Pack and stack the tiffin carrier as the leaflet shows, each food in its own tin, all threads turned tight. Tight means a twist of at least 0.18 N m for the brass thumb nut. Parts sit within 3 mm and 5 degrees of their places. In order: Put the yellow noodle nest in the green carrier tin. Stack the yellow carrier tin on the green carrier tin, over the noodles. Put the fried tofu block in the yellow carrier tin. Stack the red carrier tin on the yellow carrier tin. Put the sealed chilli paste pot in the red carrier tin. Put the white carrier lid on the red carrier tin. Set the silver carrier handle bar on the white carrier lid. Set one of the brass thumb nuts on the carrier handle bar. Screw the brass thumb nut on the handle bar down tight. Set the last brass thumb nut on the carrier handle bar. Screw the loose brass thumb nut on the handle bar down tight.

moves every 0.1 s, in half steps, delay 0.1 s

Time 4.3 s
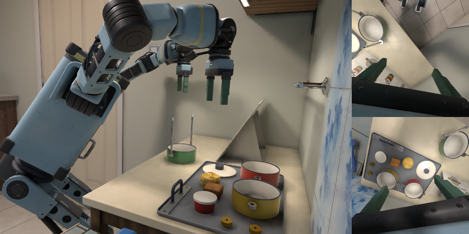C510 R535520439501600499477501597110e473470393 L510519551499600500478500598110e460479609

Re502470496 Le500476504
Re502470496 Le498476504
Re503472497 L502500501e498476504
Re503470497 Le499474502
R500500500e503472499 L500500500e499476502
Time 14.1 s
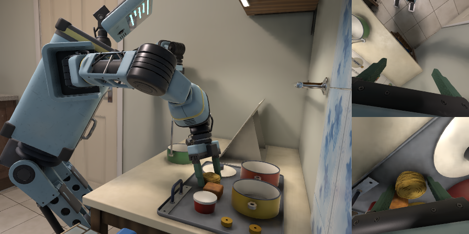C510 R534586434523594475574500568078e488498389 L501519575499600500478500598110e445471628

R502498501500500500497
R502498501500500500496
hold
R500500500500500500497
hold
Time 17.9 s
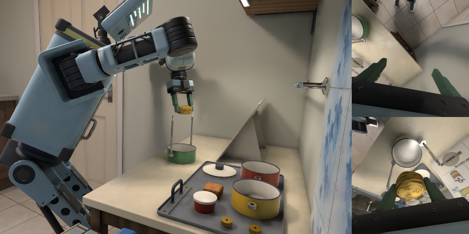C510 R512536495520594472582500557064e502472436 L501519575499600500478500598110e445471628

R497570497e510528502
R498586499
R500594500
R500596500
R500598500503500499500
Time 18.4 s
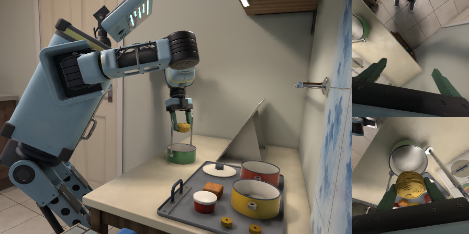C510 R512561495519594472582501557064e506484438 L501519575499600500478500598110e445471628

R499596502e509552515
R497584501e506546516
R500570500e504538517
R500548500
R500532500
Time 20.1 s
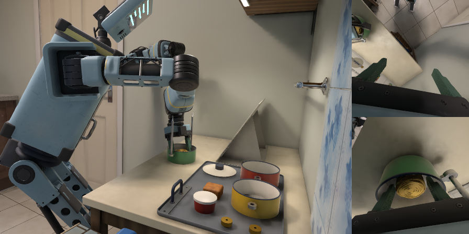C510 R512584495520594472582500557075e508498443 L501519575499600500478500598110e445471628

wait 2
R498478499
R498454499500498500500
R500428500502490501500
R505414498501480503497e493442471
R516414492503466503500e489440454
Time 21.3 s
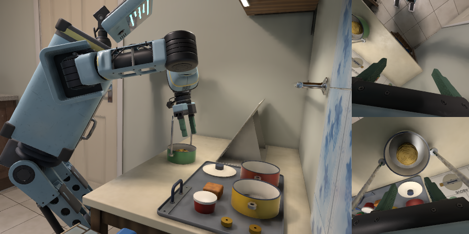C510 R522558487524596488545500589066e502483418 L501519575499600500478500598110e445471628

R560504423502448510500e467516413
R550502417502448510497e461514417
R542504411501446509500e459516422
R535502406501446509497e455516427
R527500405499448508500e455512436
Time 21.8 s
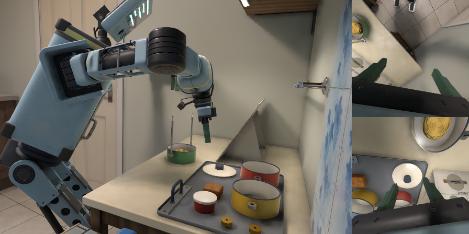C510 R536559467519598499503500600060e494487400 L501519575499600500478500598110e445471628

R521502403499448508497e455514442
R518502401499448508500e458514450
R516502400497450507497
R516500400495450507500
R514504400495450507497
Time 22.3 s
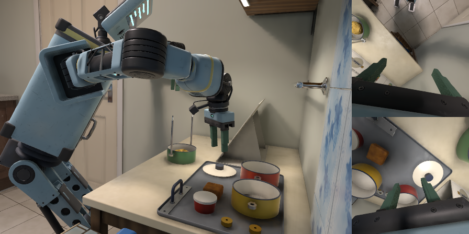C510 R542559438510599505452500588051e481491383 L501519575499600500478500598110e445471628

R514506400495448507500
R515510402493446506497e485506485
R513522412493446506500e490502492
R510532428491450505497
R506536455494460504500
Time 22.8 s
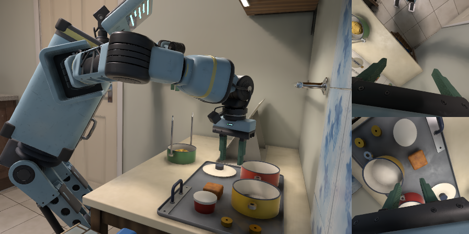C510 R546563413501600503417500556042e477494379 L501519575499600500478500598110e445471628

R504534480495472502497
R500520494
R501506498498496499497
hold
R500500500500500500497
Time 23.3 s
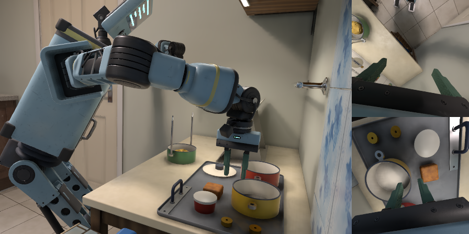C510 R546569408500600500409500540036e478495380 L501519575499600500478500598110e445471628

hold
R500500500500500500497
hold
R500502500500500500496
R498512499
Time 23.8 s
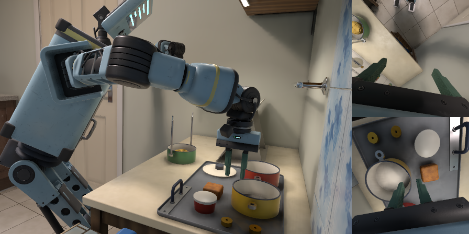C510 R546569408500600500409500540026e478495380 L501519575499600500478500598110e445471628

R497524497500502500500
R497536497
R498538499
R499536502
R500532500
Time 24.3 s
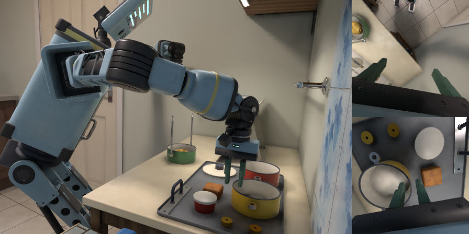C510 R546576408500600500409500541026e479498380 L501519575499600500478500598110e445471628

R500522500
hold
hold
R500500500500500500474
hold
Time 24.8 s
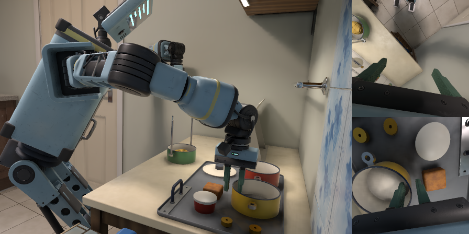C510 R546580408500600500409500541026e479499381 L501519575499600500478500598110e445471628

hold
hold
hold
hold
R499480502
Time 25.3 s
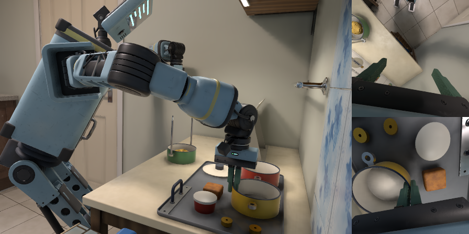C510 R546580408500600499409500541004e479499381 L501519575499600500478500598110e445471628

R499456508500500500500
R495438528499502497500e492476494
R487432551499504497500e496474498
R481438570500504500500e508476508
R478450584500504500500e512478512
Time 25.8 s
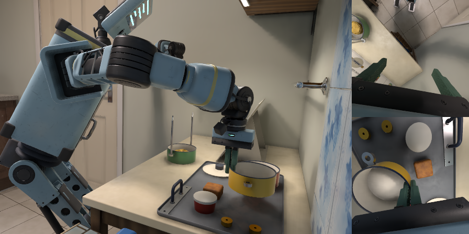C510 R544567416501600499410501543004e478495380 L501519575499600500478500598110e445471628

R477456590500504500500e520478519
R476460594500504500500e524480525
R476462594e527482529
R476466594500504500500e529478534
R476464594e531476539
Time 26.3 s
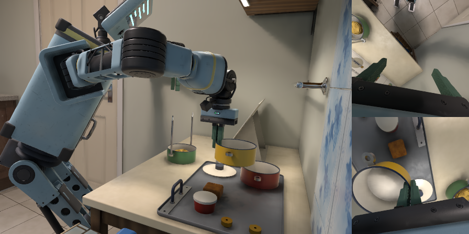C510 R537555443500600499412500547004e485488388 L501519575499600500478500598110e445471628

R474464593500504500500e532472544
R474464593500504500500e532472548
R473462595501504498500e532474553
R468464593e530476554
R463464589500504500500e525472554
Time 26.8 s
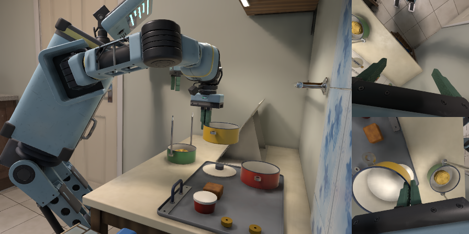C510 R529545469500600499413500550004e494481401 L501519575499600500478500598110e445471628

R457462586500504500500e523472555
R452462584500504500500e518466555
R443464580501504498500
R438464576501504498500
R429466570500504500500
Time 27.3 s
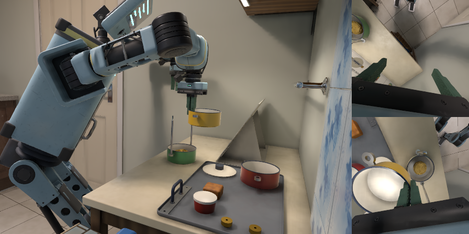C510 R515536491500600500416500554004e498473416 L501519575499600500478500598110e445471628

R428472563500504500500
R435488553500504500500e503474549
R445504544e504482543
R464520528500502500500e507498531
R483528515e506506516
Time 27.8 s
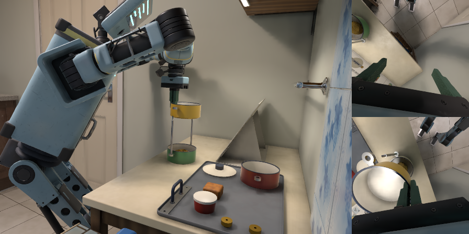C510 R499534503500600500417500556004e500468427 L500519575499600500478500598110e445471628

R495520502500502500500
R500506500
hold
hold
R500506500499500497500
R502512501
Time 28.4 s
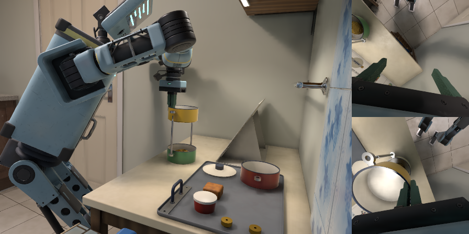C510 R498537505500600500418500557004e501469429 L501519575499600500478500598110e445471628

R503516499499500497500
R503516499
R500516500
R500516500
R500510500
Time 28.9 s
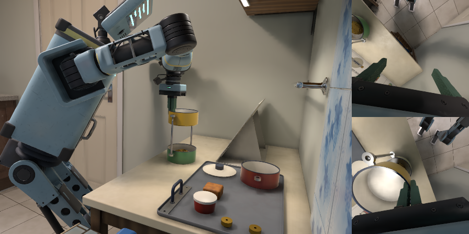C510 R499542504501600500418501557004e502472430 L501519575499600500478500598110e445471628

hold
hold
R500508500
R500520500
R500528500
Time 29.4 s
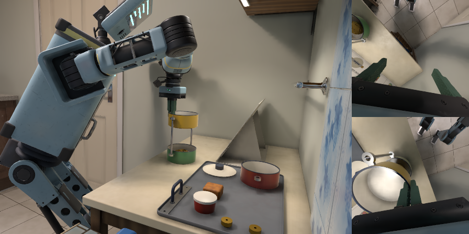C510 R499545504501600500418501557004e502473430 L501519575499600500478500598110e445471628

R500534500
R500544500
R501550498e507518509
R501554498
R500554500
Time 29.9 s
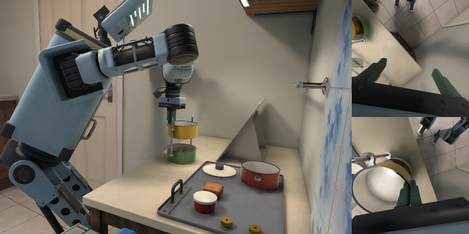C510 R499558504501600500418501557004e504479432 L501519575499600500478500598110e445471628

R500550500
R500542500
R500528500
R500516500
R500508500
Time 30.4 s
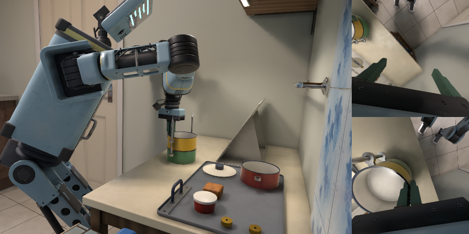C510 R499567504501600500418501557004e506485433 L501519575499600500478500598110e445471628

hold
hold
R500500500500500500518
hold
hold
hold
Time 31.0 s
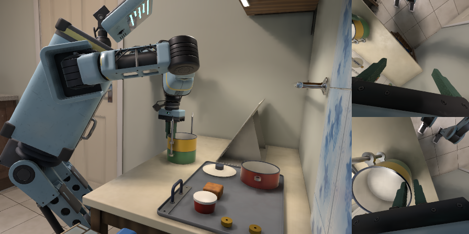C510 R499568504501600500418501557022e506485434 L501519575499600500478500598110e445471628

hold
hold
R498478499
R498454499500502500540e492468492 Le500500500
R503434497503512497540e487458484
R511426489504524495540e484458472
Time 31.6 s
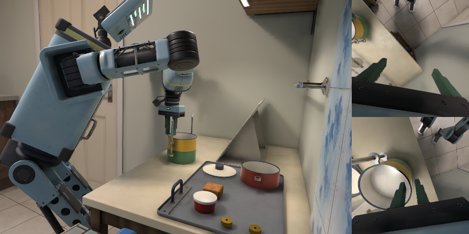C510 R499562504501600500419501558030e505482433 L501519575499600500478500598110e445471628

R524436473506532496527e481466453
R537458457507538494500
R551486439506540492500
R561508428506540492500
R565522423506538492500
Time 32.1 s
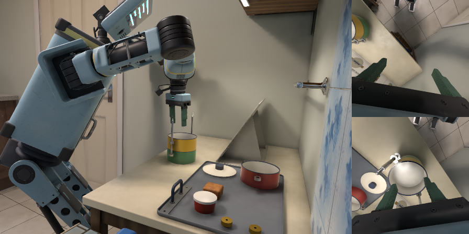C510 R508550494508600504442501581064e500475419 L501519575499600500478500598110e445471628

R561528421503536493500e476520433
R557530420503534493500e473518439
R555530415504536491500e470524437
R548530412502536490500e467524439
R540532409502536490500e464522441
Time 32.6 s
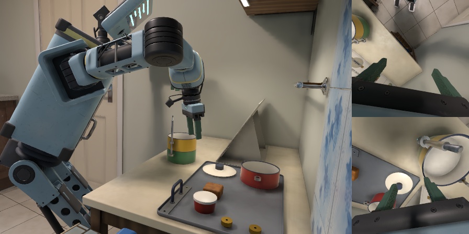C510 R525559469518598504476500597064e491483397 L501519575499600500478500598110e445471628

R535530406502536490500
R529530404499536491500
R523530403499534491500
R517530403499534491500e453540446
R511528401498536490500
